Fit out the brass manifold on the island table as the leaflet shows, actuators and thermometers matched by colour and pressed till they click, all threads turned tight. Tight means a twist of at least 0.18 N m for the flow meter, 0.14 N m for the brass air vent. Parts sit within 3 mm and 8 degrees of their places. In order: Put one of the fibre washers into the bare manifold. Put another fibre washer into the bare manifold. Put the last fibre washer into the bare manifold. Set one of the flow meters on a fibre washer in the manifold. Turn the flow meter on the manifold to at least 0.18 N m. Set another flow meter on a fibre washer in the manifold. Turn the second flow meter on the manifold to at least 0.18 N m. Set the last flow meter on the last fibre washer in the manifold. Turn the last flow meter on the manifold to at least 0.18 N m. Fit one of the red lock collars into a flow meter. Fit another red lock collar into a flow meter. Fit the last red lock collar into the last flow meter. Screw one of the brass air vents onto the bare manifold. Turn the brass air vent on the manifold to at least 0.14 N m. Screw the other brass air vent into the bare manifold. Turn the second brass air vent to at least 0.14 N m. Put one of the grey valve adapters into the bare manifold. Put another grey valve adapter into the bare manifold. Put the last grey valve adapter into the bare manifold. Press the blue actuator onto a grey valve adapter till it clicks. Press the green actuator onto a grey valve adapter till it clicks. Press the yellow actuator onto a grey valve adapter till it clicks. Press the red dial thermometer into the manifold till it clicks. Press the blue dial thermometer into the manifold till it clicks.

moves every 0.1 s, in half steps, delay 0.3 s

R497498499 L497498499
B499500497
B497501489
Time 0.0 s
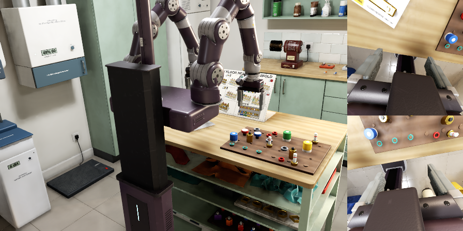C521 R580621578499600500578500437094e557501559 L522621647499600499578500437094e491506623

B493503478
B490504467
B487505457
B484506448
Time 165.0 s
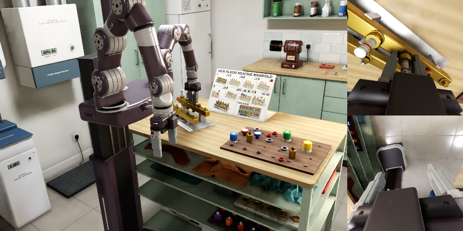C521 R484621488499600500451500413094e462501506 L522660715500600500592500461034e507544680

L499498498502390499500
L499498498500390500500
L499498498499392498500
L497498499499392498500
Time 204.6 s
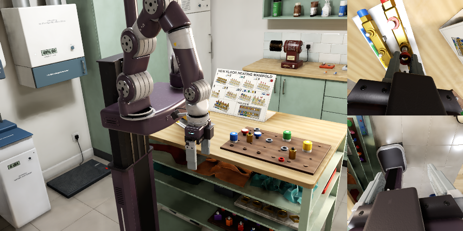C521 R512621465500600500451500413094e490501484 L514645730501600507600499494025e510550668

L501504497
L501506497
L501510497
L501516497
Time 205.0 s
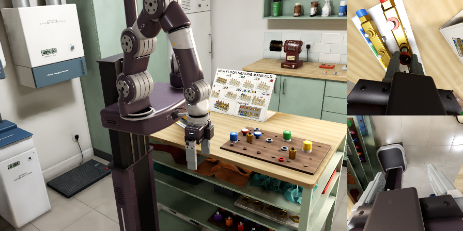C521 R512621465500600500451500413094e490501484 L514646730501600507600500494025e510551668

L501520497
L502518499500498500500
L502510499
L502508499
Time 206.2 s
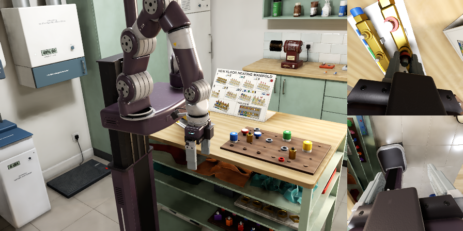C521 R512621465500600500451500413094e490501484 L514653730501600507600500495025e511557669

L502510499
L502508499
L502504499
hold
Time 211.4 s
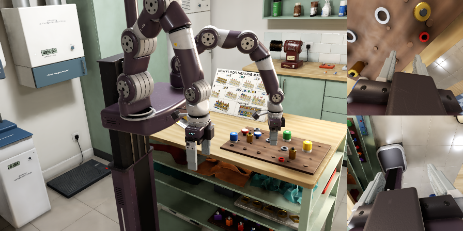C521 R512621465499600500451500413094e490501484 L608667568500600501477501403039e575550574

L501506494
hold
hold
hold
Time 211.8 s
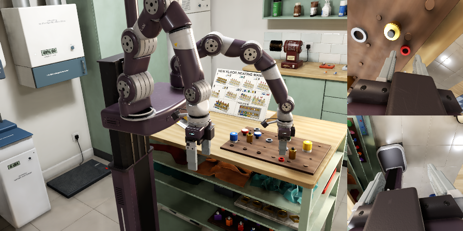C521 R512621465499600500451500413094e490501484 L613672560499600500472500404039e576556571

hold
L498498501
L497498502
hold
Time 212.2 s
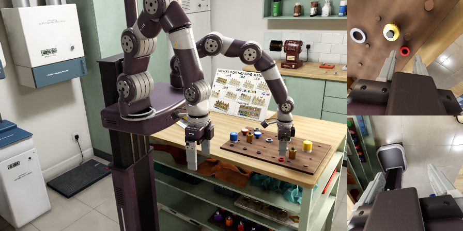C521 R512621465499600501451500413094e490501484 L613672560500600500472500404039e576556571

hold
hold
L498508501
L498520501
L498528501
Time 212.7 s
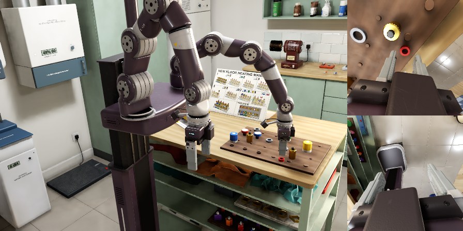C521 R512621465499600501451500413094e490501484 L613672560500600500472500404039e576556571

L498530501
L498526501
L498522501
L497516499
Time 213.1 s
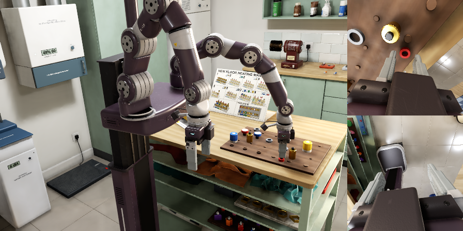C521 R512621465499600501451500413094e490501484 L613678560499600500472500404039e577562571

L497510499
hold
hold
L498498501500500500462
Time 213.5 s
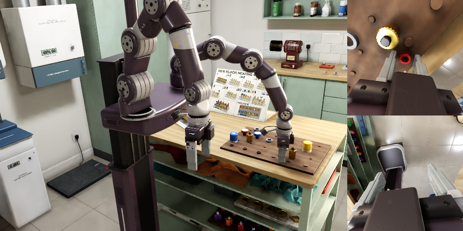C521 R512621465499600501451500413094e490501484 L613682560500600500472500404039e577565571

hold
hold
hold
hold
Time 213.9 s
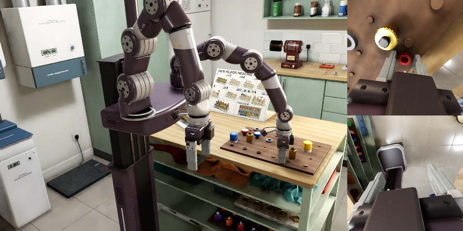C521 R512621465499600501451500413094e490501484 L613682560500600500472500404024e577566571

hold
L498474504499498498500
L494450509499496498500
L481434530500490500500
L465430554501482502500
L455440575501478502500
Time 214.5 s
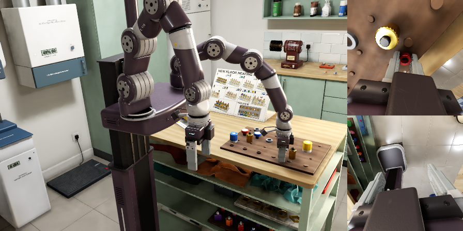C521 R512621465499600501451500413094e490501484 L613679560501600500473500404024e577560571

L447458589501476502500
L444472596501474502500
L442478597501472502500
L442482597501470502500
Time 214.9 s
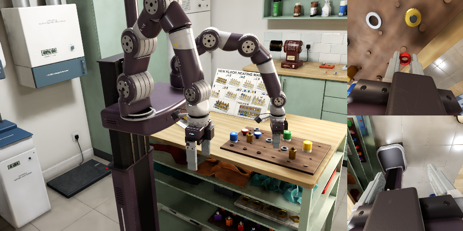C521 R512621465499600501451500413094e490501484 L605666573501600499485500401024e573545581

L442482597501468502500
L441482598501468502500
L439482599501468502500
L441480598503466501500
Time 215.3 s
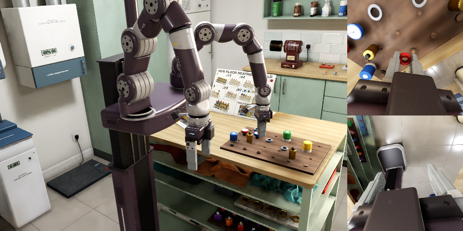C521 R512621465499600501451500413094e490501484 L593661593501600499507499400024e569537595

L441480598503466501500
L441482598501466502500
L439482599501464502500
L439482599501464502500
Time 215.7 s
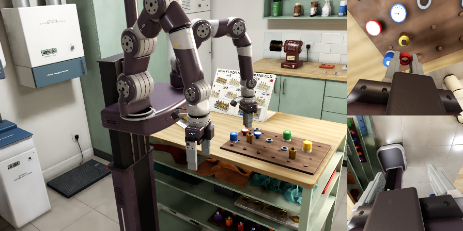C521 R512621465499600501451500413094e490501484 L580657616501600500534499406024e562532611

L438482597501464502500
L438480597501464502500
L438480597502464503500
L439480599502464503500
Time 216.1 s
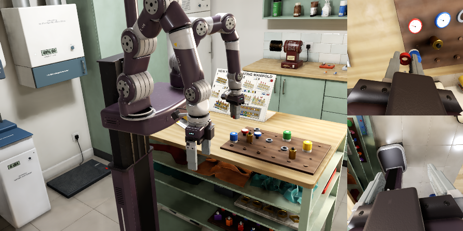C521 R512621465499600501451500413094e490501484 L568653637501600499557499418024e552528626

L441482598501464502500
L441480598503466501500
L440480596503468501500
L440480596501468502500
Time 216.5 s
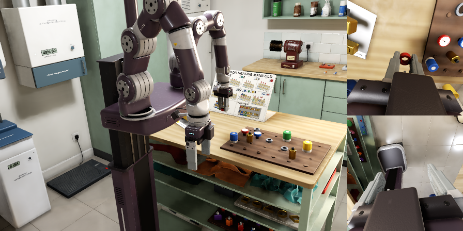C521 R512621465499600501451500413094e490501484 L556649658501600499577499436024e540526639

L440480596501468502500
L440480596502468503500
L441480595502470503500
L441480595501474502500
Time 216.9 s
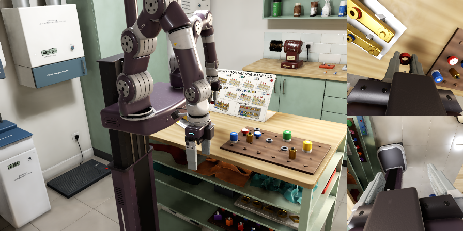C521 R512621465499600501451500413094e490501484 L543645678501600499590499456024e529527648

L440482596503474501500
L441486595503476501500
L444492591501478502500
L456504570501484502500
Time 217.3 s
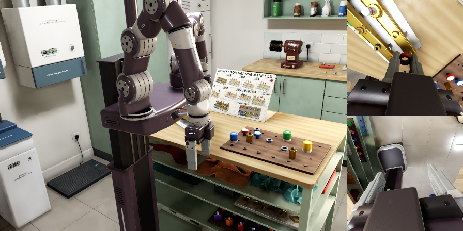C521 R512621465499600501451500413094e490501484 L533642696500600499596499473024e521531656

L473516543503492501500
L488512519
L496502505
L499498498
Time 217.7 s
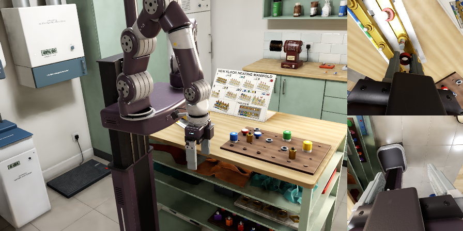C521 R512621465500600500451500413094e490501484 L522643714500600499599500486024e516539663

hold
hold
hold
L500500500
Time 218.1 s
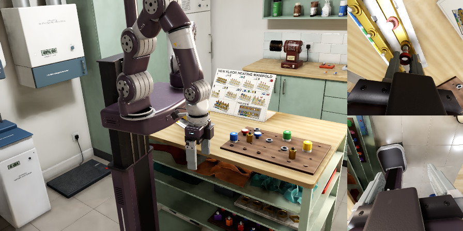C521 R512621465500600500451500413094e490501484 L522643715500600500599500487024e515540663

L500504500
L501508497
L501506497
L501504497
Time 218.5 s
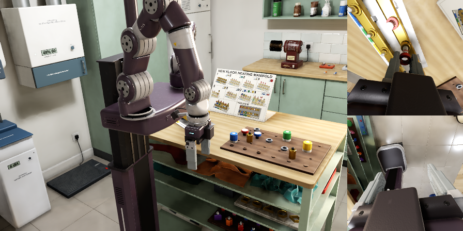C521 R512621465500600500451500413094e490501484 L522644715500600500599500487024e515540663

L499504498
L499504498
L499504498
L499506498
